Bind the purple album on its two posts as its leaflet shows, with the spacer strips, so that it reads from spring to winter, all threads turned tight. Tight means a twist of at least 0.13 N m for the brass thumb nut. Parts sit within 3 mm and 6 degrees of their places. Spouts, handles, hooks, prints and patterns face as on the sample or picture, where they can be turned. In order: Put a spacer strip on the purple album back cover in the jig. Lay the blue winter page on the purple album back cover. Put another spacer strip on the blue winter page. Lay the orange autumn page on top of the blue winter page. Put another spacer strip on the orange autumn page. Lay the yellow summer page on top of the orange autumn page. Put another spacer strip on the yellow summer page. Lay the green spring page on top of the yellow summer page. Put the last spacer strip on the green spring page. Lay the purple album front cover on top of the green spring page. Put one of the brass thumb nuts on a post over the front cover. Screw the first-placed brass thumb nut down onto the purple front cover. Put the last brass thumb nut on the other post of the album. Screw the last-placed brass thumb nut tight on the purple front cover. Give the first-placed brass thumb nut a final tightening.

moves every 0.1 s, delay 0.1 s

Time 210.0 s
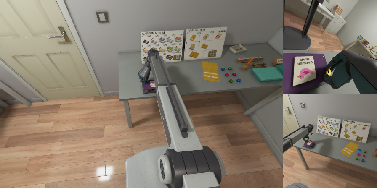C555 R507699422500600500436500423014t516532622i523561622m506561623r491530576l482532568e526643422

R500499500500501500500r500499496l502500496
R500499500500511500500r500499496l501500496
R501499500500526500500i500498500r500499496l501499496
R501499500500541500500i500497500r500499496l501499496
R502500500500553500500t500510497r500499496l501500496
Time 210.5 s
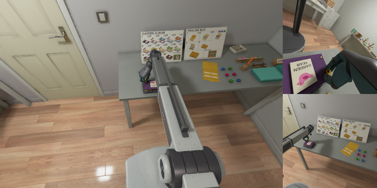C555 R507698422501600500415500448014t515532621i524561623m507561623r491529571l483531561e531643416

R501500500501559501500t501511497i499496499m499493497r500499496
R501500500501560501500t501512496i499495499m499492496r500500496l500500498
R501500500501560500500r500500496l500500498
R501500501501560500500
R501499501501560500500m500492497r500500497
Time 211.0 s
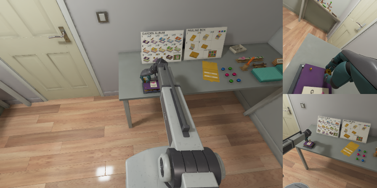C555 R507699422501600499412501548012t516533621i524560622m506561622r492528566l483531557e535642389

R501499500501559500500
R501499500502555500500
R501499501502551499500
R501499501501549499500
R501500501501549499500
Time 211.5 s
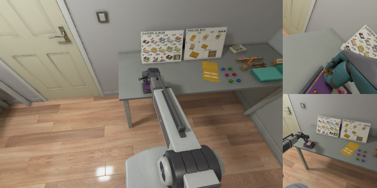C555 R508699422500600499498501600012t516533621i524560622m506561623r492528565l483531556e520642373

R501500501501550500500
R501500501501553499500
R501499501500557499500
R501499501500559500500
R501499501500560500500
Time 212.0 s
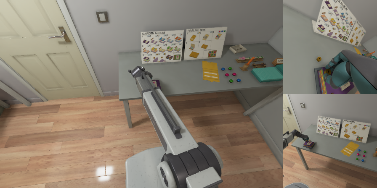C555 R508698423499600500576501565012t517533622i524560622m506560623r492528565l483531556e498642380

R501500501500560500500
R501500501499560500500
R501500500499560500500
R501500500499559500500
R501500500499550501500
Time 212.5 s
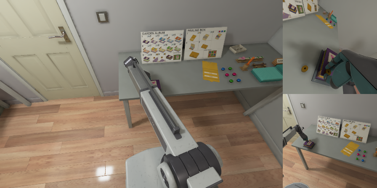C555 R508698422501600501594500465013t516532622i524560622m506560623r492528565l483531556e489643406

R501500501499538501500t499510497i499497499m500494498
R501500501499522501500t501505499i500499500m500498499r500500499
R501500500499509501500t503500500i500501500m500500499r500500501
R501500500t504500500m500500499r499500500
Rt504500500i500501500m500501500r500500499
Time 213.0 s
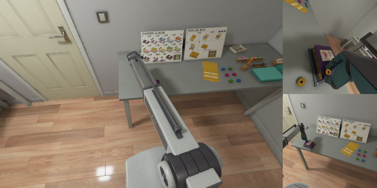C555 R508698422501600500575499434016t514530622i524561623m507561622r492528566l483531556e492643415

Rt502500499i500501500r500500499
Rt501498499i500503500m500503500
Rt501495499i500507500m500506500r500501502l500500502
Rt500491500i500510500m500509500r500500503l500500505
Rt499494500r500502506l499501510
Rt499498500r500502506l500500506
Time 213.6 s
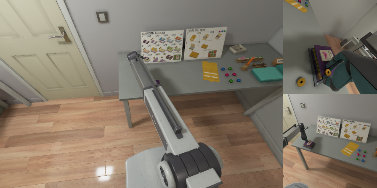C555 R508698422500600500575500434031t516524621i524569623m507569623r492528568l483531559e493643415

Rm500502500r500501505
Rr500500504l500500505
R501500500500489500500t500500501r499501503
R501500500500474500500r499501503l500502505
R500500500500459500500l500501502
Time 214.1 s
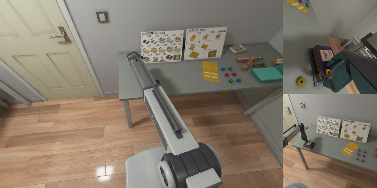C555 R508698422500600500581500442034t515523622i524572623m507572623r491530576l482531568e491643412

R500500501500448500500l500501502
R501499501500441500500
R500499500501439500500
R500500500501440500500
R500500500501440500500
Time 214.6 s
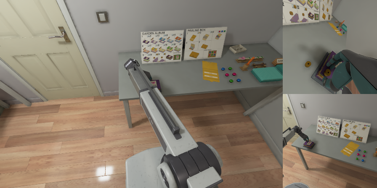C555 R508698423500600499594501533034t515523622i524572623m507572623r491531578l482532570e494642386

R501500500501440500500
R501500500501439500500
R501499500501443500500
R501499500501448501500
R502499501501451501500
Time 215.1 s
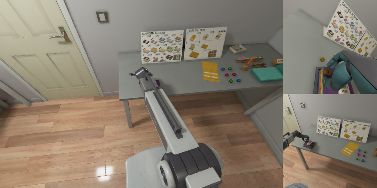C555 R507698422501600498519501598034t515523622i524572623m507572623r491531578l482532570e514642372

R502500501501452501500
R502500501500452501500
R501500501500449501500
R501500502500444501500t499500500
R501500502500440501500
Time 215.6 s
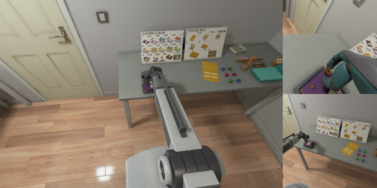C555 R507699422502600499437502577034t516523622i524572623m507572623r491531578l482532570e531642382

R501500502499439502500t499501500
R501500501499440502500t500505500i500497500m500496500
R501500501499439501500t500505500i500496500
R500500501499439500500t500505500m500496500
R500500501498440500500t499504500i500496500m500496500
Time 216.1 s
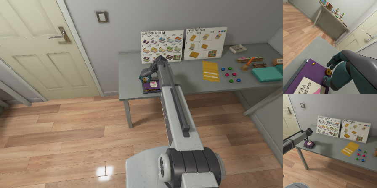C555 R508699422501600501402501481026t516528622i524569623m507569623r491531578l482532570e534643409

R501500501498449500500t499504500i500496500m500496500
R501500501498462500500t499504500i500496500m500496500
R500500501499478500500t500504500i500496500m500496500
R500500501499491500500t499499500i500496500m500496500
Ri500496500m500501500
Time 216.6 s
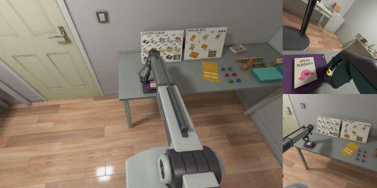C555 R508698422500600501436500423017t516532622i524563623m507564623r491531578l482532570e526643422

Ri500496499
Ri500495499
Ri500497499
Rt500504499i499503501m500498500
R500500501500511500500t500508498i499501501m499496499r500500497l501500499
R500500501500526500500i499500500r501499496l502499496
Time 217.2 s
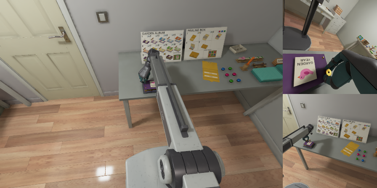C555 R508698422500600500435500424016t515531622i524560622m507564623r491531578l482532570e527643422

R501500500500542500500t501508497i499496499m500496498r501499496
R501500500500553500500t501509497i499495499m500495498r500499496l502499496
R501500500501558501500t501510497i499494499r500499496l501499496
R501500500501559501500t501511496i499493498m500494498r500499496l501499496
R501500500501560500500t501513495i499493498m500493497r500499496l501500496
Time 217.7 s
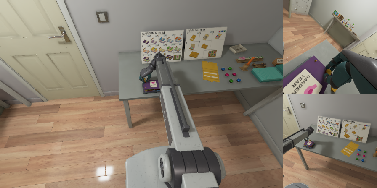C555 R507699422500600499400500497013t515534621i524560622m506563622r492530573l483530563e537643401

R500500501501560500500t501514495i499492498m500492497r500499496
R501500501502559500500r500499496l500500498
R501500500502558500500i498492498r500499496l500500498
R501500500501554500500r500499496
R501500501501550500500
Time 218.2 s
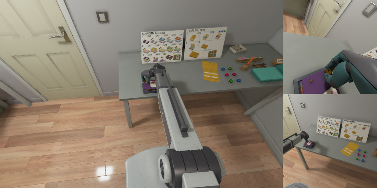C555 R507699422500600499448501586012t515534621i524560622m507563622r492528567l483530558e527642376

R501500501501549499500r500500497l500501499
R501500501501549499500
R501500501501550499500
R502500501500553500500
R502500501500557500500
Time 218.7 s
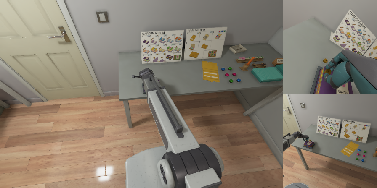C555 R507699422500600499533501594012t516534621i524560622m507562622r492528565l483531557e507642374

R502500501500560499500r500501498
R502500501500560499500
R502500501500560500500
R502500500500560500500m499495498
R502500500499561500500
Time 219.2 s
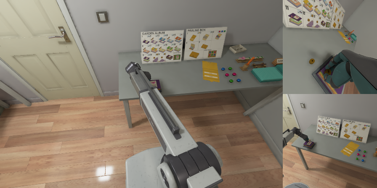C555 R508699423500600501598500517012t516533622i523559622m506561622r492529564l483531556e490643394

R502500500499559500500
R502500500499551501500
R501500499499538501500t500513495i499495498m500496498
R501500499498522501500t501506498i500498499m500498499
R501500499499509501500t503500500i499500500m500499500r500500501
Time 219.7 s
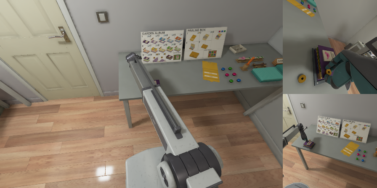C555 R508698422501600501577500437013t512532622i523559622m506561622r492529564l483531556e492643415

Rt504500500i500501500m500501500r500500501
R501500500t504500500r500500499
Rt502500500m500502500r500500499
Rt502499500i500502501m500503500
Rt501495500i499507501m500506501r500500502l500500502
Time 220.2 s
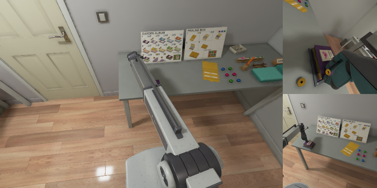C555 R508699422500600500575500434019t515529622i524563623m506564622r493529565l483531557e493643415

Rt501491500i500511501m500509501r500499505l500499505
Rt500493500i500508500r499502509l500500509
Rt500497500r499502507l500500505
Rm501501500r499501504l500501503
Rr499501503l500500502
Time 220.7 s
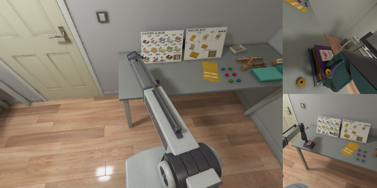C555 R508699422500600500575500434035t515523622i524572623m506572623r491530574l483531565e493643415

Rr500501503l500500502
Rr500501503l500501503
R501500500500489500500r500501502l500502505
R501499500500474500500
R500499500500458500500
R500499501500448500500
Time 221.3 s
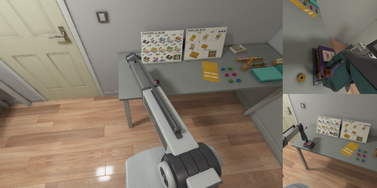C555 R508698422500600500592500461034t515523622i524572623m507572623r491532578l482532570e490643407

R501500501500442500500l500500501
R501500500500440499500
R501500500501439499500
R500499500501439500500
R500499500501440501500
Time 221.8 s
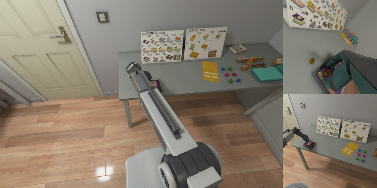C555 R508698423500600499572501570034t515523622i524572623m507572623r491532578l482532570e497642381

R501500500501440501500
R501500500501444500500
R501499500501448500500
R501499501501451501500
R502500501501452501500
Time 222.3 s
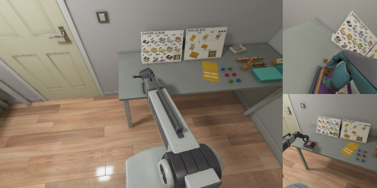C555 R507698422501600499485501599034t515523622i524572623m507572623r491532578l482532570e518642372

R502500501500452501500
R501500502500448501500
R501500502500444501500
R501499502500441501500t499500500
R501499501499439501500t499501500i500498500m500499500
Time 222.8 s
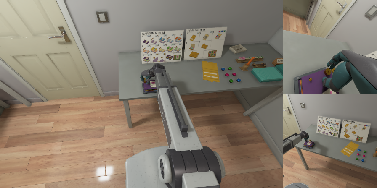C555 R508698422502600500416502554034t515523622i524572623m507572623r491532578l482532570e534642387

R501500501499439501500t500505500i500495500m500495500
R501500501498439501500t500505500i500494500m500495500
R500500501498439501500t500505500i500494500m500495500
R500500501498440500500t500504500i500494500m500495500
R501500501498450500500t500504500i500494499m500495500
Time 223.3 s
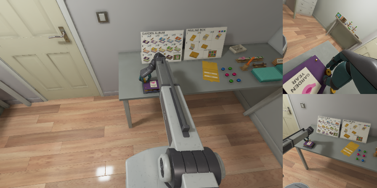C555 R507699422501600501413501451021t515529622i524564623m507566623r491532578l482532570e532643415

R501500501498462500500t500504500i500494499m500494500
R500500501499477500500t499504500m500494500
Rt499502499i500501500m500499499
Rt500508497i499499500m499496498r500499498l500500499
R501501501499500500500t500514495i499496499m499493497r500499496l501499496
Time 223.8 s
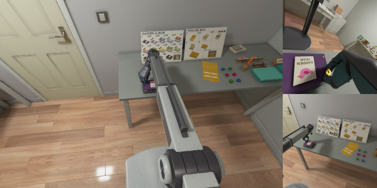C555 R508699422500600500436500423015t516532622i524561623m506562623r491532578l482532570e526643422

Rt500511496m500494497
Rt500511497i499495499m500493498r500499496l502499496
R500500500500501500500t500511496i499495499m500492497r500499496l502500496
R500500500500511500500t501513496i499494499r500499496l501500496
R501500500500525500500t501514495r500499496l501499496
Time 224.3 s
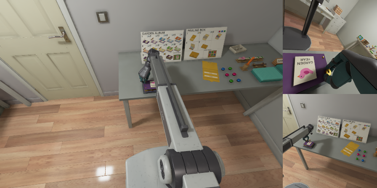C555 R508699422500600500432500426013t516533622i524560622m506561623r492530572l484531563e527643422

R501500500501540500500r500499496l500499496
R501500501501551500500t501516494i499494498m499491496r500499496
R501500501501557501500t501518494i499493498m499490496r500499496l500500498
R501500500501558501500t502519492i498491497m500489495r500500496l500501498
R501500500501558501500r500500496
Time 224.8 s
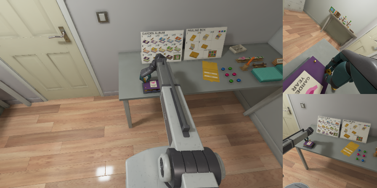C555 R507699422501600499400501505012t515534621i524560622m506562623r492528567l483530558e537643401

R501500500501558500500m500488495r500500496
R501501501501558500500m498485494
R502501501501558500500
R502501501501555500500
R502501501501551499500
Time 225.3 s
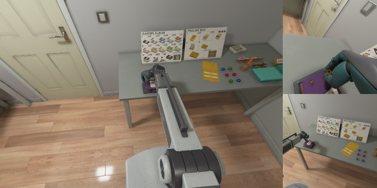C555 R507699422500600499451501587011t517535621i524559622m506563623r492528565l483531556e528642377

R502501502500549499500
R503501502500549499500
R503501502500549499500
R503500501500553499500t500517493
R503500501500557499500
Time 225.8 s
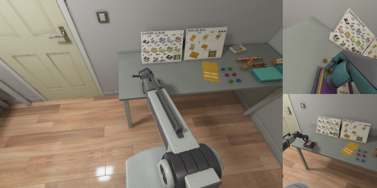C555 R507699423499600499536501593011t517534621i523559622m506562623r492528565l483531556e509642373

R504500500500559499500
R504500500500557499500
R503500499499547499500
R503500499499535499500t501514495i499495499m500491496
R502500499499519499500t502505499i500499500m500497499r500500499
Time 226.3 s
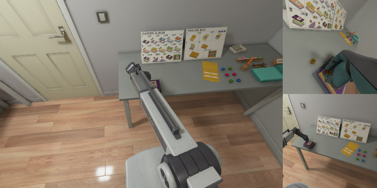C555 R508699423500600501596500528012t513532621i523558622m507561623r492528565l483531556e492642388

R502500499499508499500t502501500i500501500m500501500r500500501
Rt502500500i500501500r499500500
Ri500501500m500501500r500500499
Rt501500499i500501500m500501500r500500499
Rt501498499i500503500m500503500
Rt501494499i500509500m500508500r500500503l500499504
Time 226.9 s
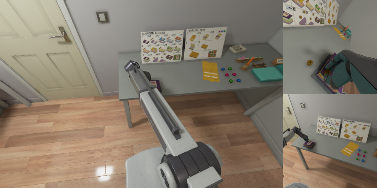C555 R508699423500600500597500525018t515530621i524562622m507564623r492528565l483531557e491643390

Rt501491500i500512500m500508500r500501505l500500505
Rt500494501i500508501m500506500r500501505l499501510
hold
Rr500501503l500500504
R500500500500497500500t499501500r499501503l500501502
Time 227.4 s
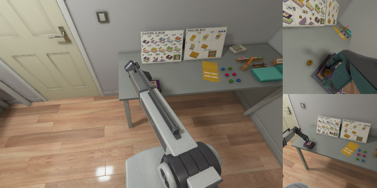C555 R508699423500600500597500525035t516522622i524572623m507572623r492529572l482531566e491643390

R501500500500486500500r499501503l500501502
R501499500500472500500r499501503l500501502
R501499500499458500500r500501503l500501502
R501500501500448500500
R501500500500443501500r500500502l501500502
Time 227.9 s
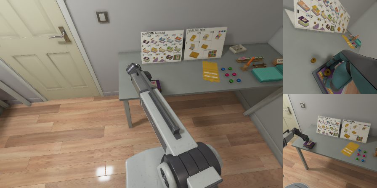C555 R508698423501600499576500565034t515523622i524572623m507572623r491531577l481532568e500642378

R501500500500442501500r500500501l501500502
R501500500501445501500
R501500501501449501500l500500501
R502499501501452500500
R502499501501452501500
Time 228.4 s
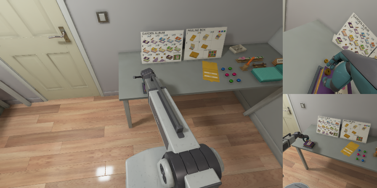C555 R507699422501600499489501599034t515523622i524572623m507572623r491531578l482532570e521642373

R501499501500450501500
R501500502500447501500
R501500502500444501500
R500500501499442501500
R500499501499441501500t500502500i500495500m500497500
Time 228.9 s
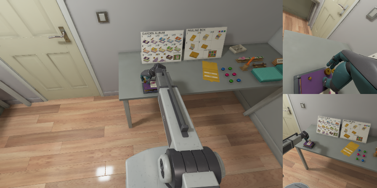C555 R508698422502600500414501551034t515523622i524572623m507572623r491531578l482532570e535642390

R501500501499441501500t500505500i500492500m500494500
R501500501498442501500i500492500m500494500
R500500501498442500500t500504500i500492499m500494500
R500500501498445500500t500504500i500493499m500494500
R500501501498455500500t500504500i500494499m500494500
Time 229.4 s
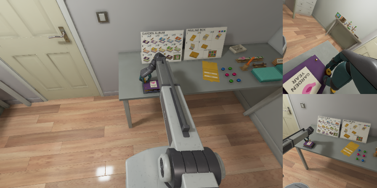C555 R508698422500600501412501452020t515528622i524562623m507565623r491531578l482532570e531643417

R500501501499469500500t500504500i499500500m500496500
R501500501499484500500t500504500m500500499
Rt500505498i499495499m500496498r500500499
Rt500512495i499490497m499491496r500499496l501499497
Rt500513495i499489497m499490496l502499496
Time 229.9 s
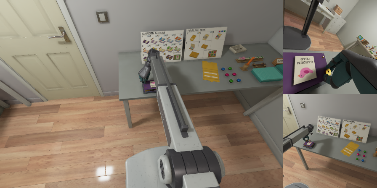C555 R508699422500600500436500423014t516532622i524560622m506562623r491531578l482532570e526643422

R501500500t501514495r500499496
Rt501515495r500499496l502500496
R501500500500503500500t501515494m500491496r500499496l501499496
R501500500500513500500t501516494m500490496r500499496l501499496
R501500500500523500500r500499496l501499496
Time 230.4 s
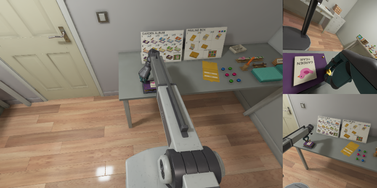C555 R508699422500600500431500428011t514533621i524558622m506561623r492529572l483530562e527643421

R501500500500531500500t503518493i497491497m500489495r500499496
R501500500500532500500r500499496l500500498
R500500501500528500500t506518493m499487495r500499496l500501498
R500500501501521500500i499493498r500500496
R501500501501512501500t505512496i500497500m499489496r500500496l500501498
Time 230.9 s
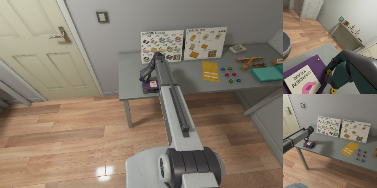C555 R507699422501600499405500469010t513534621i523555621m506562624r492528567l483531558e534643411

R501501501t505514495i499497499m500487494
R501501501500500500500t505516494i499496499m500486494r500500497
Rt504517493i498495498m499485493r500501498
Rt503511496i499496499m499490496
R500500502500497500500t501503499i500499500m500498499r500500501
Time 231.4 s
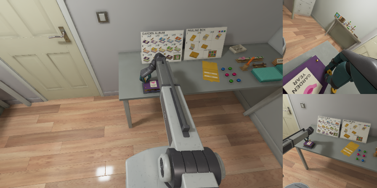C555 R508699422500600500404500472010t514534621i523555621m507562624r492529564l483531556e535643410

R500500502500495500500t500499500i500501500m500501500
R500500502500494500500t500499500
R501500501500491500500t500499500i500501500m500501500
R501499501500486500500t500499500i500501500
R500499501500480500500t500496500i500504501m500503500
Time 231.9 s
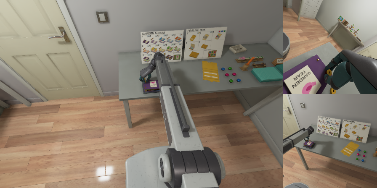C555 R508698422500600500410500456015t514531621i524558622m507565624r492528565l483531556e534643413

R500499501500473500500t500493500i500513501m500507499r500500503l500500506
R500500501500470499500t501491501i500518501m500508499r499501506l500500505
R500500501499473499500i499513500m500505499l499501509
R500501501499481500500t501504501i500492499m499494500r499503509l499502510
R501501500500490500500t500507500i500486499m499495500
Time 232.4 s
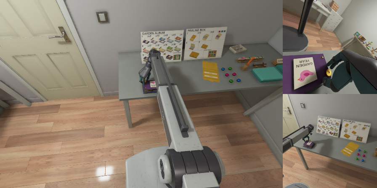C555 R508699422500600500434500425033t515524622i524572624m507571623r491530573l482532566e526643422

Rt500507500i500490499m500495500l500501505
R500501500t500506500i500494499m500495500
Rt500505500i500495499m500495500
Rt500505500i500495499m500495500
Rt500506500i500495499m500499500
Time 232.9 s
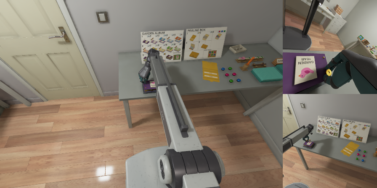C555 R508699422501600500437501423015t515531623i524558622m506564624r491532578l482532570e526643422

Rt500503499i499499500m500498499
Rt502514494i498494498m500492496r500499497l501500499
Rt503525489i497489496m499486494r500499496l501499496
Rt504530486i497485495m499484493r500499496l502499496
Rr500499496l502499496
Rt504528486r500499496l502500496
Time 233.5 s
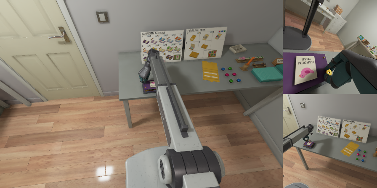C555 R508699422500600500437500423010t515533622i524555621m506562623r491530574l483531565e526643422

Rr500499496l501499496
R500501501499501500500r500499496l501499496
R500501501499503500500r500499496l500499496
R500500500500507500500r500499496
R500500500500513501500r500499496
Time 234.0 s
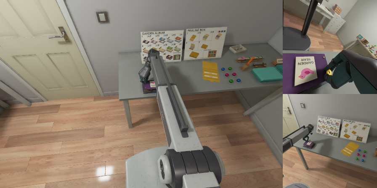C555 R508699422501600500431500427010t514533622i524555621m506562623r492529569l483530559e526643422

R500501501500519501500i497488496r500500496l500501498
R500501501500523500500
R500501501500524500500t507528487m499484493r500500496
R500501501501523500500
R500501502501521500500
